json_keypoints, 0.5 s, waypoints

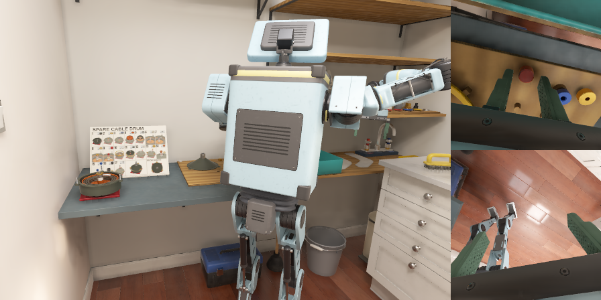R 326 -348 1117, 0 0 -100, 0 -100 0, 110. L 523 175 843, 0 1 -100, -73 -68 0, 36. Base. Camera -1114 -288 1359, 88 41 -25, 43 -90 3
{"right": {"points": [326.1, -348.3, 1237.0, 326.0, -283.4, 1116.9, 326.0, -413.4, 1117.0]}, "left": {"points": [523.7, 174.4, 963.1, 502.7, 156.1, 843.1, 543.6, 194.3, 843.2]}, "base": [0.0, 0.0, 0.000]}

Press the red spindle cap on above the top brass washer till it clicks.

{"right": {"points": [325.9, -348.4, 1237.4, 325.9, -283.5, 1117.4, 325.9, -413.5, 1117.5]}, "left": {"points": [523.6, 174.4, 946.0, 502.9, 156.1, 825.9, 543.7, 194.2, 826.0]}, "base": [0.0, 0.1, 0.000]}
